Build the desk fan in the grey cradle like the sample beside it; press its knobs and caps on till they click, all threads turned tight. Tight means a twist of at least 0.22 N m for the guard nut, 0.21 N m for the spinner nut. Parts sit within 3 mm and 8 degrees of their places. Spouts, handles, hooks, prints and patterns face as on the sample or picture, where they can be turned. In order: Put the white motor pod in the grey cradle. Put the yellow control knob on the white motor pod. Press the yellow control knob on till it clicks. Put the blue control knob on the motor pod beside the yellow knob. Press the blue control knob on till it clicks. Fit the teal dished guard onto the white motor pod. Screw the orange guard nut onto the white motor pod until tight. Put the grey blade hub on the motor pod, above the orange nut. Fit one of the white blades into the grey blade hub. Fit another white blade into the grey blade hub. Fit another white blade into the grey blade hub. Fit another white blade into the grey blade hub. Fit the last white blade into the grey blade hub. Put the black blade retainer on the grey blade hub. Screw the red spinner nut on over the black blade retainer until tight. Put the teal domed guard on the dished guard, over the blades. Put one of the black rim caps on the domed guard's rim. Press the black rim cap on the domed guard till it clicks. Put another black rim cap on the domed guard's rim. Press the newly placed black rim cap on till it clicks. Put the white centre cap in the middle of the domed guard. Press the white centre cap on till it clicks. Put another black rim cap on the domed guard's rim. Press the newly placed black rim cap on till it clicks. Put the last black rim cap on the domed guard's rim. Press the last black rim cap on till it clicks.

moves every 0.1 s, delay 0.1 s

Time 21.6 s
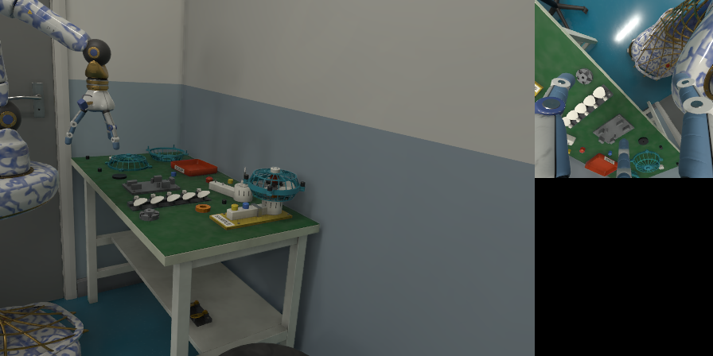C515 R380565560500600500418500557142t500418647i571541647m429541647e305471551

hold
R501499500500501500500
R507495500498503499500
R517490501495508497500
R529484504493513495500
R539481508491517494500
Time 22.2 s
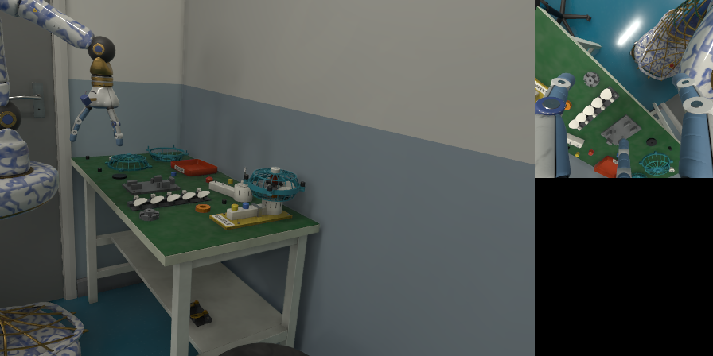C515 R385561560503600495423506564142t500418647i571541647m429541647e307471554

R546482514491520493500
R553486521491523492500e538506540
R557495526493525492500e546512534
R560507530497527492500e555519529
R560518534500527493500e558525522
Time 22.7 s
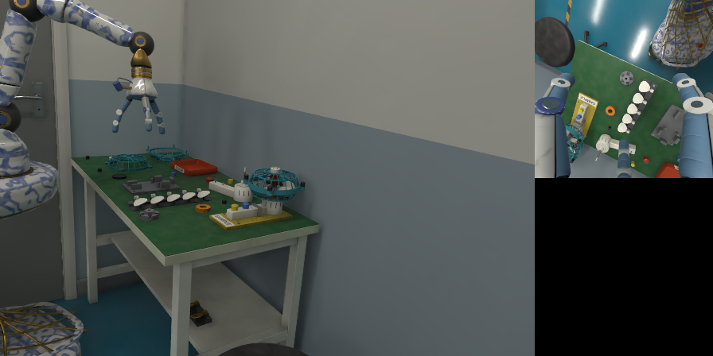C515 R417556571508597476463525589142t500418647i571541647m429541647e333476576

R556528533504527494500e560530513
R551535529508528496500e558534503
R545537524511528497500e553536494
R539536517512527498500e546536487
R532532511512525499500e539534483
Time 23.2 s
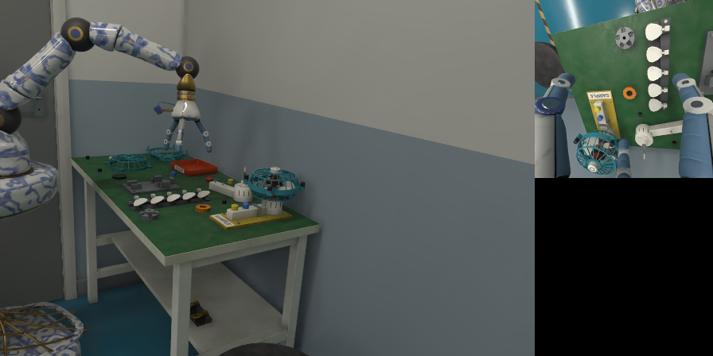C515 R444574585502599486515514598142t500418647i571541647m429541647e364495576

R525526506511522500500e529528483
R519519503510518500500e521522485
R512511501507511500500e512513489
R506504500503505500500e504506493
hold
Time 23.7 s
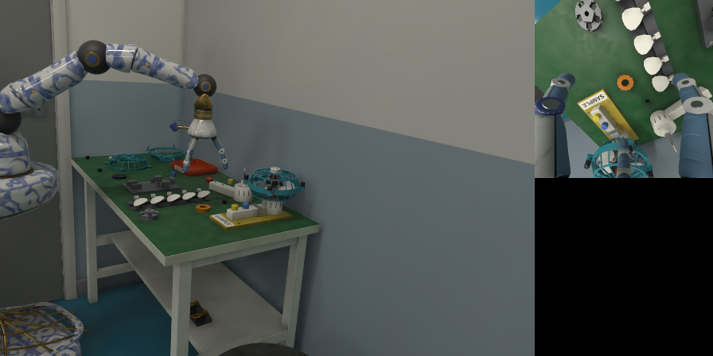C515 R453583587500600500542501591142t500418647i571541647m429541647e374506570

hold
R499494499501500499500t500503500i498499500m502499500
R499489499t500508500i493496500m507496500
R500491500500500499500t500512500i490494500m510494500
Rt500510500i491495500m509495500
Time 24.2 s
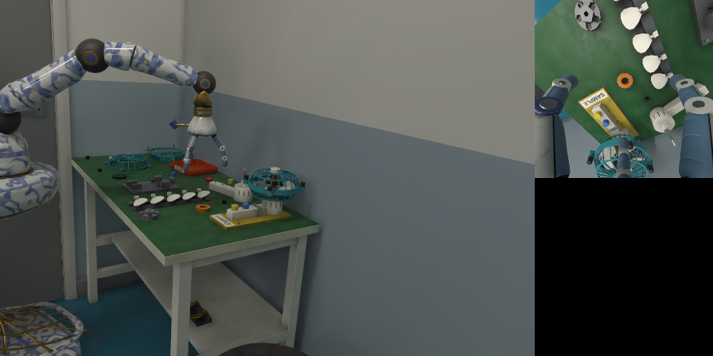C515 R453580587501600500542499591131t500427647i564537647m436537647e373505569

Rt500508500i491495500m509495500
Rt500506500i491495500m509495500
Rt500505500i491495500m509495500
R500499500t500505500i491495500m509495500
R500495500t500507500i497498500m503498500e499494500
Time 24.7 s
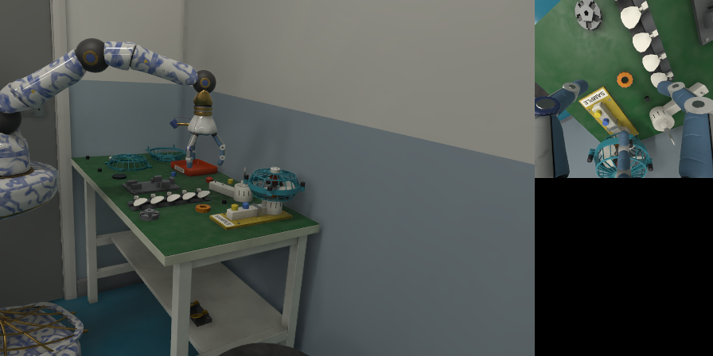C515 R453580587501600500542499591102t500438647i550529647m450529647e373505569

R500487500t500508500i497498500m503498500e499486500
R500480500t500501500e499480500
R500475500t500510499i480489497m520489497e499478500
R500473500t500500499i498499500m502499500e499477500
R499475500t500500499i501500500m499500500e499477500
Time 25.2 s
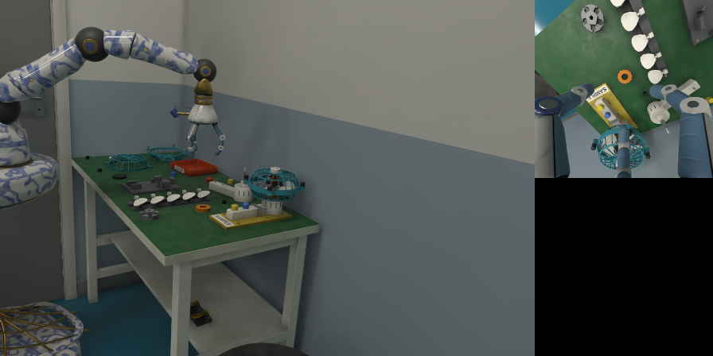C515 R453569587501600500542499591077t500448646i538522646m462522646e373494569

R500478500t500499500i508505500m492504500e499478499
R500478500e500478499
R500479499e500478500
R500480500m499501500e500478500
R500485500e501479500
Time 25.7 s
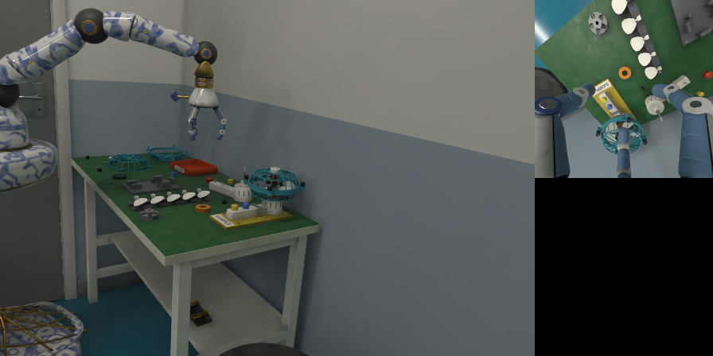C515 R453558587501600500542499591090t500447646i546527646m454526646e373485569

R500492500
hold
hold
hold
hold
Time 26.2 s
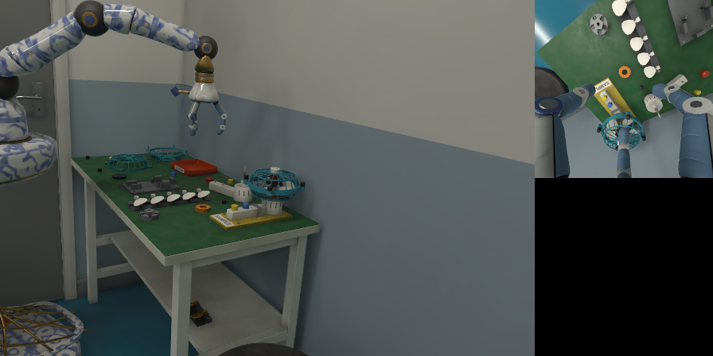C515 R453555587501600500542499591090t500447646i546527646m454526646e373479569

hold
B503500500
B508499500
B516497500
B523496500
B529495500
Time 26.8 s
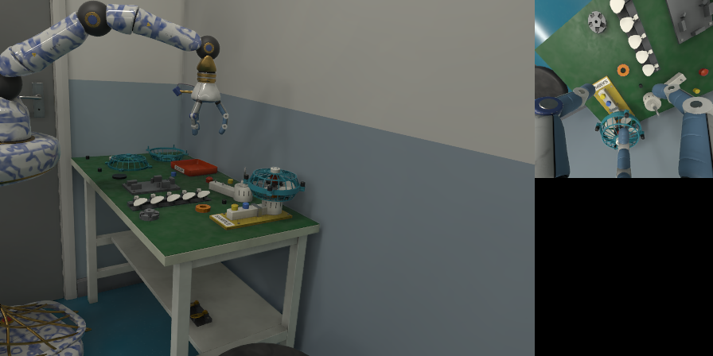C515 R456554590501600500542499591090t500447646i546527646m454526646e378479574

B534494500
R500500500 B538493500
B541493500
B542493500
B541493501
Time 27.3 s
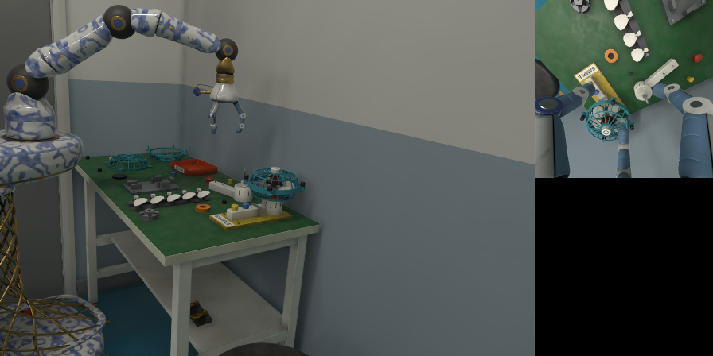C515 R469555603501600500542499591090t500447646i546527646m454526646e389479586

B539494501
B537494500
B532495500
B527495500
B520497500
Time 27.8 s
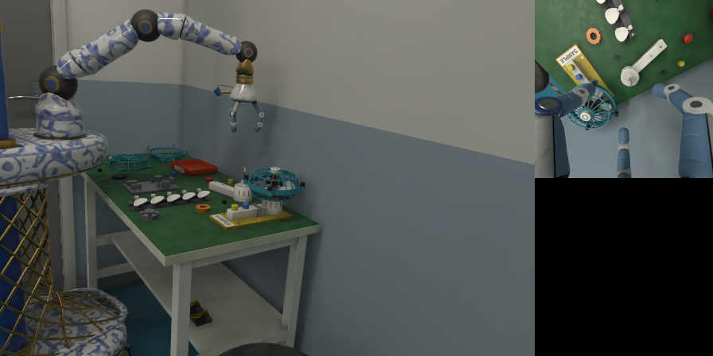C515 R484555619501600500542500591090t500447646i546527646m454526646e404479601

B513498500
hold
hold
hold
hold
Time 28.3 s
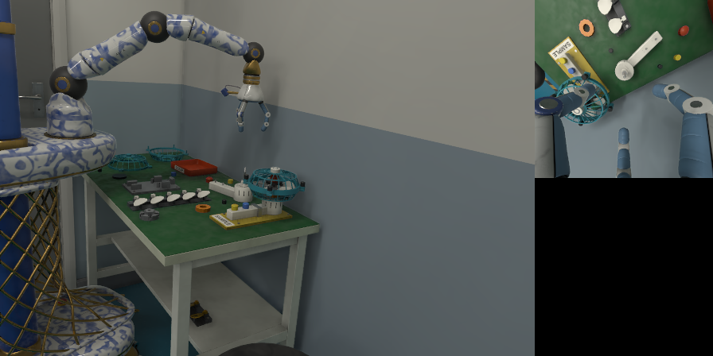C515 R488555623501600500542500591090t500447646i546527646m454526646e408479606

hold
hold
R500508500
R500518500
R501530500
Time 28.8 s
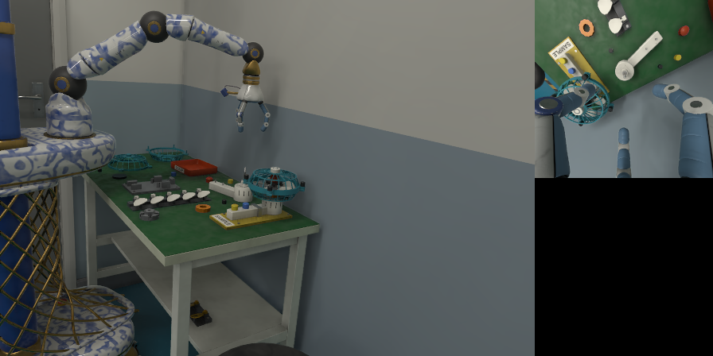C515 R488557623501600500542500591090t500447646i546527646m454526646e409480606

R501540499
R501548500
R500553500
R500554500
R501551500
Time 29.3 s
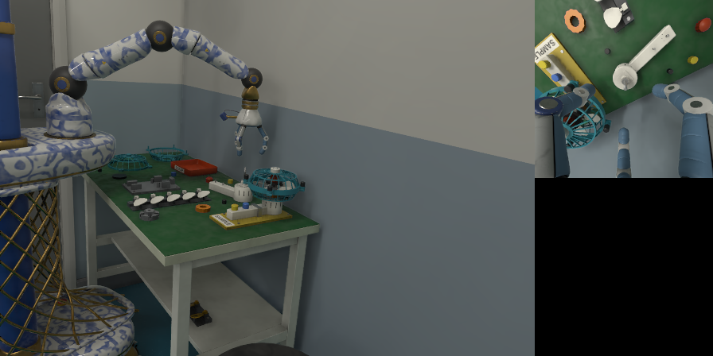C515 R488579623501600500542500591090t500447646i546527646m454526646e414487606

R501541500
R500531500
R500520500
R500512500500500500500
R500505500
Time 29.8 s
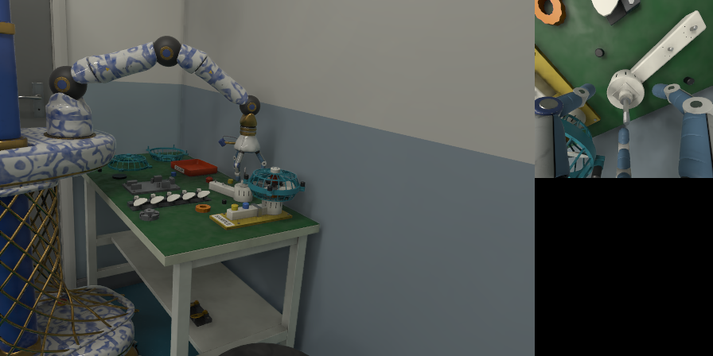C515 R489600623501600500542500591090t500447646i546527646m454526646e419498607

hold
hold
hold
hold
R500507501
R500515501
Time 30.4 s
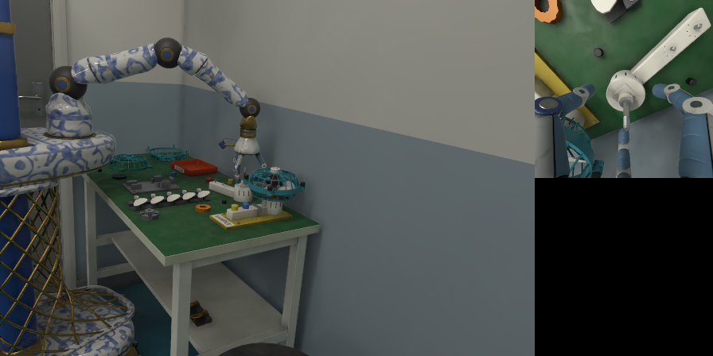C515 R488602623501600500542500591090t500447646i546527646m454526646e419499607

R500518502
R499517502
R499513501
R499508500
R500504500
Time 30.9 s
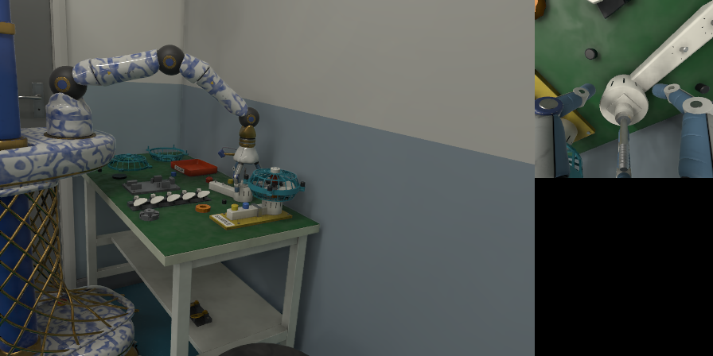C515 R488610624501600500542500591090t500447646i546527646m454526646e421504608

hold
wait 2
Rt500506500i495497500m505497500
Rt500511500i490494500m510494500
Rt500512500i489494500m511494500
Rt500512500i490494500m510494500
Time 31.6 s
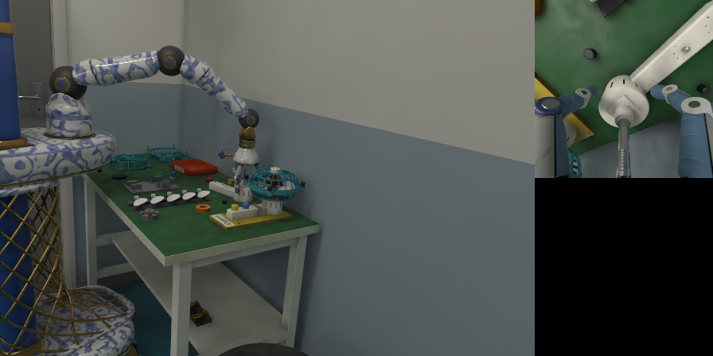C515 R488611624501600500542500591075t500455646i539523646m461523646e421504608

Rt500512500i490494500m510494500
Rt500505499i494496499m506496499
Rt500517494i478487492m522487492
R500500500t500529488i464479482m536479482
Rt500533486i460477478m540477478
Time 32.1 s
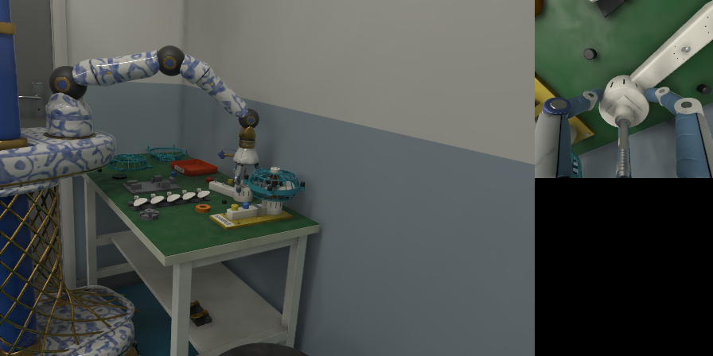C515 R488611624501600500542500591063t500461646i534520646m466519646e421504608

Rt500532487i461477479
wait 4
R500498500
hold
hold
R498489501
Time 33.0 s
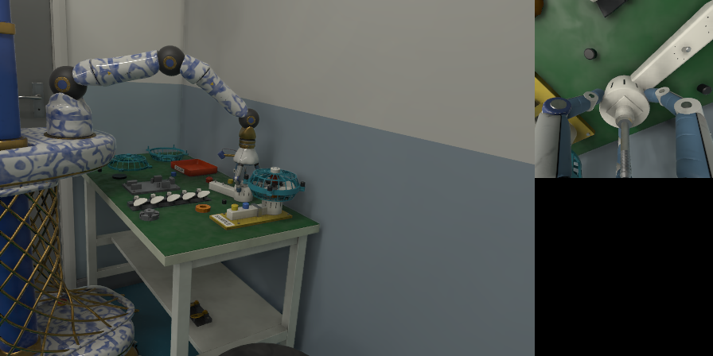C515 R488611624501600500542500591062t500462646i534520646m466520646e421504608

R495480502500498501500
R482473504500493501500
R468468507500487500500
R455470509501480500500
R447476511501475501500
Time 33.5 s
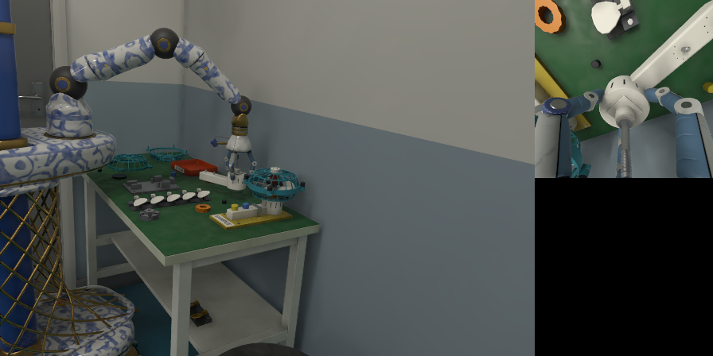C515 R476597627502600500524499597062t500462646i534520646m466520646e413486607

R444480511500472502500
R443482512500471502500
R441488512500470502500
R441494511500470501500
R441501510500470501500t500531488m540478479
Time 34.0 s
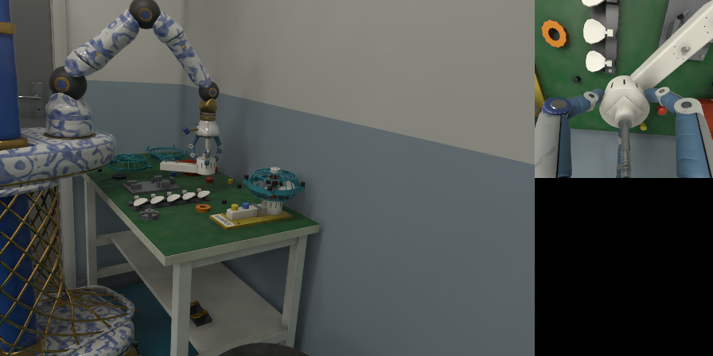C515 R448591634501600500475500597062t500462646i534520646m466520646e400469606

R442507510499471502500
R443512510499473502500
R445514509500476502500
R454512507500481502500
R464510506500486501500
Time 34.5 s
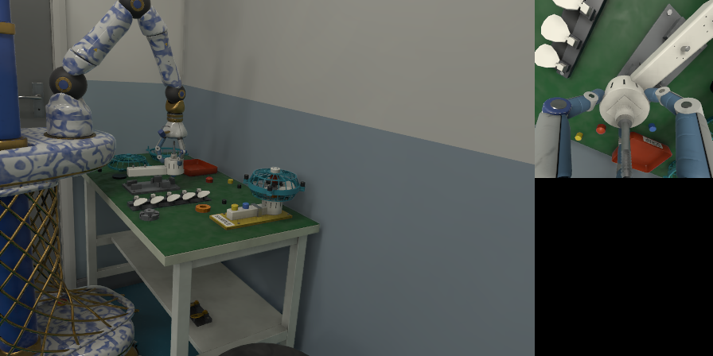C515 R417596640501600500431500573062t500462646i535520646m466520646e391462610

R476507504500491501500
R485503502500495501500i460478478
hold
R498499500
R500499500499500501500
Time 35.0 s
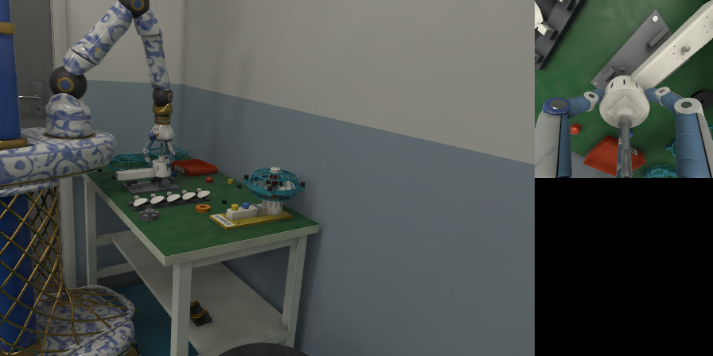C515 R408599642501600501423500564062t500462646i534520646m466520646e388461616

hold
hold
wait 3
R500500500
hold
hold
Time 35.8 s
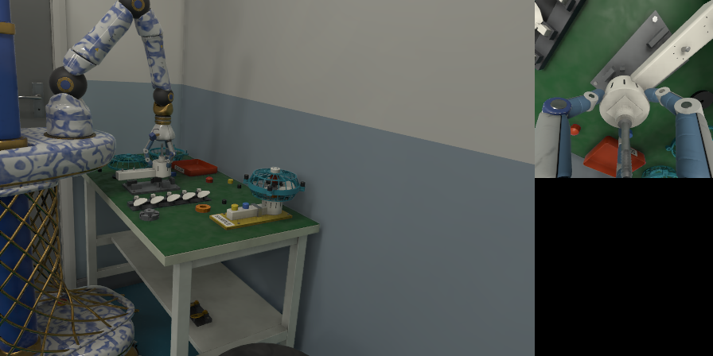C515 R408599642500600500423500564062t500462646i534520646m466520646e389462616

hold
R500500499499500501500
R500502498499501502500
R501503498499501502500
R501503499
R500503500
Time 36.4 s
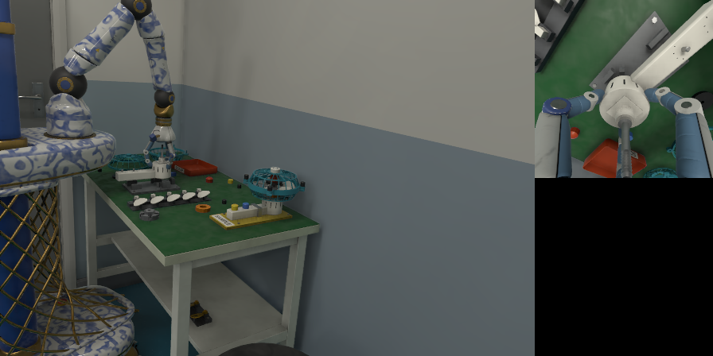C515 R408601642498600499423499564062t500462646i534520646m466520646e391463616

R499504500
R500504500
R500503500
R500503500
R499504500
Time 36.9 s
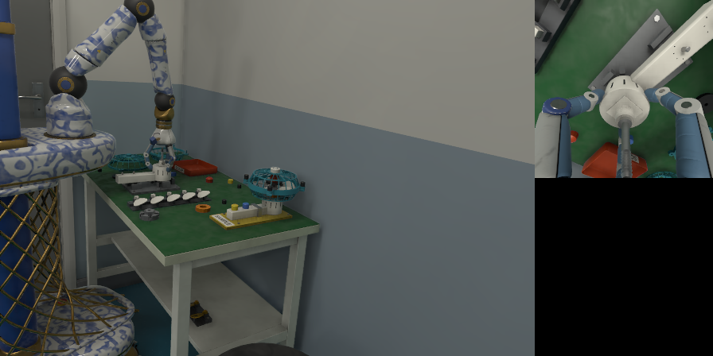C515 R408604642499600499423499564062t500462646i534520646m466520646e392465617

R500504500
R500503500
R499504499
R499504499
R499504499
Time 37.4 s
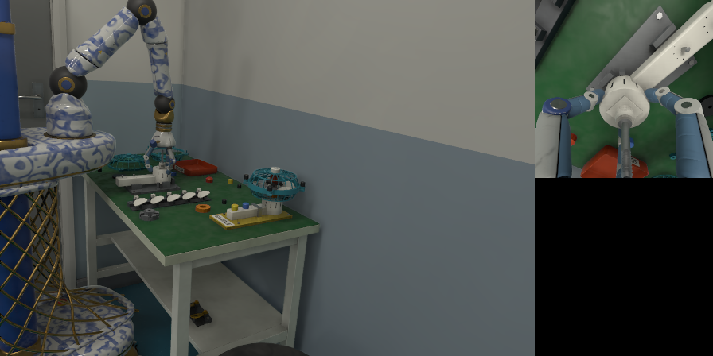C515 R408607642499600500423499564062t500462646i534521646m466520646e394467620

R499504500
R499504500
R499504499
R499502499
R500498500
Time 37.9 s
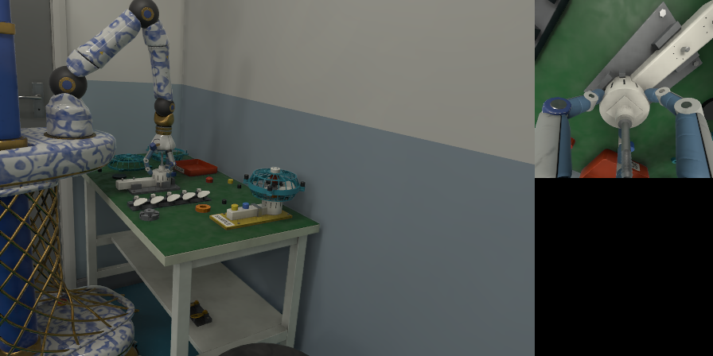C515 R408609642499600500423499564062t500462646i534520646m466520646e395468622

hold
Ri460479478m540479478
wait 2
R499499500
R499500499500500500500t500523492i468483486m532483486
Rt500508498i488494497m512494497
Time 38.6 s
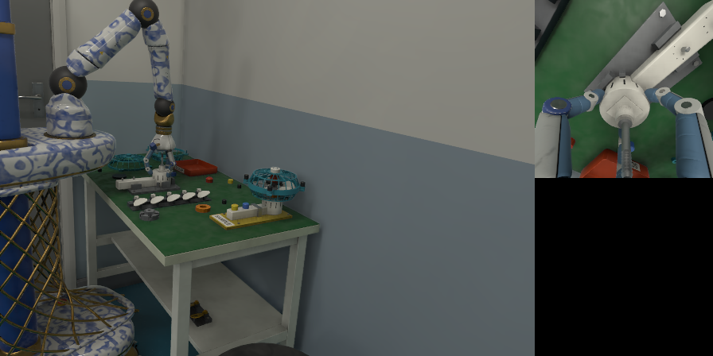C515 R408609642499600500423499564062t500462646i534521646m466520646e395468621

Rt500499500i501500500m500500501
Rt500499500i501501500m499500500
Rt500499500i501501500m499501500
Rt500499500i501501500m499501500
Rt500495500i505502500m496503500
Rt500490500i507504500m493505500
